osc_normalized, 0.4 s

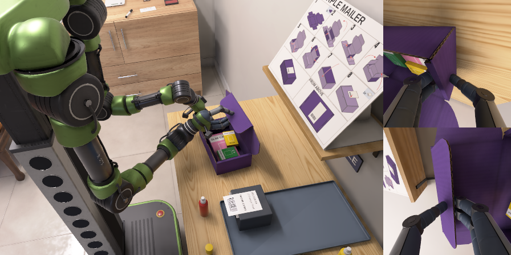R 530 51 191, 100 10 -2, -2 -1 -100, 0, tips 0 -7 143, 12 8 146, -12 7 147. L 486 167 54, 53 -31 -79, 10 95 -31, 5, tips 0 12 144, 12 -10 146, -12 -10 146. Base. Camera 290 -781 945, 7 73 -68, 98 -17 -8

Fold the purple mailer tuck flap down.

[0.000, 0.000, 0.000, 0.000, 0.000, 0.000, 0.94, 0.000, -0.090, 0.029, 0.000, 0.093, 0.041, 0.000, 0.099, 0.042, 0.003, 0.003, -0.005, -0.006, 0.010, 0.002, 0.82, 0.000, 0.102, 0.034, 0.000, -0.101, 0.034, 0.000, -0.094, 0.034, 0.000, 0.000, 0.000]
